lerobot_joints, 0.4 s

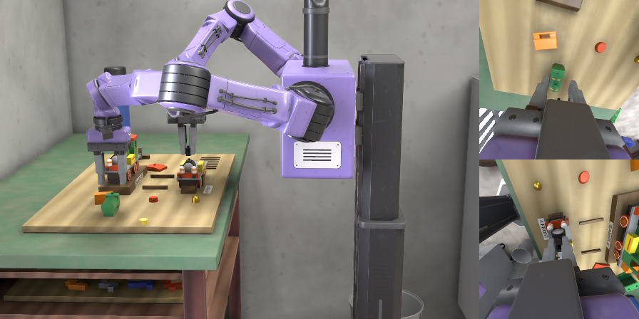R joints 133 21 62 115 -33 -80 8, 380 -24 130, 0 -1 -100, 100 3 0, 14. L joints 112 38 68 94 -43 -97 -6, 532 163 100, 0 -1 -100, -100 -7 0, 41. Torso joints 705. Base. Camera 53 1684 526, 11 -96 -24, -99 -11 -2
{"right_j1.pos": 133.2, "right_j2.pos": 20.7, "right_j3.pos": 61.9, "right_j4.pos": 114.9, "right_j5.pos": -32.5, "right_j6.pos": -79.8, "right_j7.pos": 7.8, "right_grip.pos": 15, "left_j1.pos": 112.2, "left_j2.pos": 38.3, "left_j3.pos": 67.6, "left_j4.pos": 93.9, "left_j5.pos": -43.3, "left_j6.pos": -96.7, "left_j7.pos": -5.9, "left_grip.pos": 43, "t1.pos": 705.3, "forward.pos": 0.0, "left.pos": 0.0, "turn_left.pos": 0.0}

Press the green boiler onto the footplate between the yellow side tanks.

{"right_j1.pos": 132.9, "right_j2.pos": 20.6, "right_j3.pos": 61.6, "right_j4.pos": 115.0, "right_j5.pos": -33.2, "right_j6.pos": -79.2, "right_j7.pos": 7.7, "right_grip.pos": 0, "left_j1.pos": 110.7, "left_j2.pos": 38.4, "left_j3.pos": 67.5, "left_j4.pos": 93.3, "left_j5.pos": -45.2, "left_j6.pos": -95.9, "left_j7.pos": -6.5, "left_grip.pos": 43, "t1.pos": 706.1, "forward.pos": 0.2, "left.pos": 0.0, "turn_left.pos": 0.0}
